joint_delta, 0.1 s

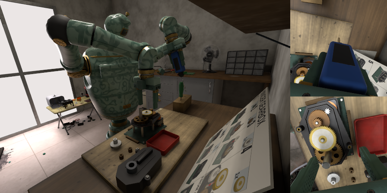R joints 127 17 -118 100 139 -83 172, 461 -64 176, 0 -1 -100, 98 21 0, 72. L joints 132 44 -93 119 142 -117 35, 433 180 320, 29 7 -95, 93 19 30, 42. Torso joints 311. Base. Camera 893 -402 390, -76 57 -31, 62 79 -6

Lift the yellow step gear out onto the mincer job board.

R555444460533529581502500 L503499500499503499501490
